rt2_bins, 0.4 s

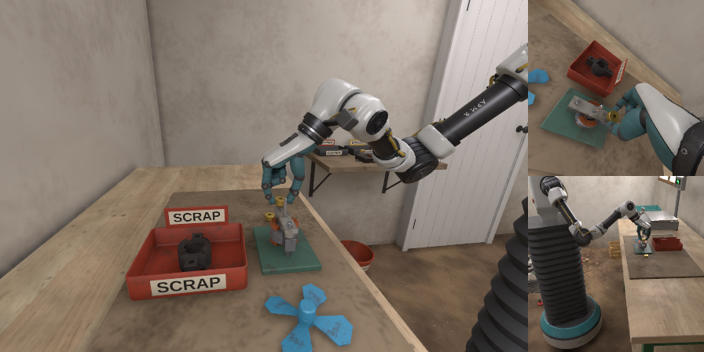R 484 -434 109, -1 0 -100, 88 -47 0, 11, tips 14 29 124, 15 65 125, 6 45 63, -10 43 56, -22 42 51. Base. Camera 759 -69 307, -51 -80 -31, -85 53 2

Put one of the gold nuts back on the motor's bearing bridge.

0 128 127 127 128 127 145 213 126 118 130 127 139 130 128 128 128 128 128 128 128 128 128 128 128 128
